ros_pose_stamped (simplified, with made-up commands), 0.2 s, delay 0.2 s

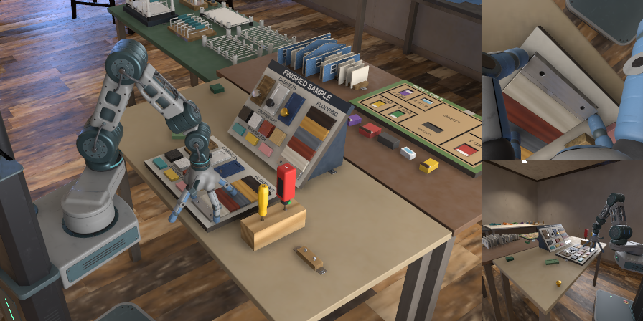R 382 -124 37, 2 -1 -100, 23 97 0, 117, tips 0 -68 157, 114 0 146, 0 68 157, -108 0 150. Base. Camera -488 -1103 1137, 59 56 -58, 68 -73 -1
pose: {position: {x: 0.3815, y: -0.1237, z: 0.0366}, orientation: {x: 0.113, y: 0.993, z: -0.002, w: 0.012}}
gripper: {position: 0.1171}
thumb: {thumb_x: 0.0000, thumb_y: -0.0684, thumb_z: 0.1574}
index: {index_x: 0.1144, index_y: 0.0000, index_z: 0.1464}
middle: {middle_x: 0.0000, middle_y: 0.0677, middle_z: 0.1573}
ring: {ring_x: -0.1082, ring_y: 0.0000, ring_z: 0.1502}
base: {forward: 0.0000, left: 0.0000, turn_left: 0.000}

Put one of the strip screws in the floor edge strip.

pose: {position: {x: 0.3814, y: -0.1235, z: 0.0366}, orientation: {x: 0.113, y: 0.993, z: -0.002, w: 0.012}}
gripper: {position: 0.1225}
thumb: {thumb_x: 0.0000, thumb_y: -0.0712, thumb_z: 0.1574}
index: {index_x: 0.1204, index_y: 0.0000, index_z: 0.1414}
middle: {middle_x: 0.0000, middle_y: 0.0705, middle_z: 0.1573}
ring: {ring_x: -0.1173, ring_y: 0.0000, ring_z: 0.1437}
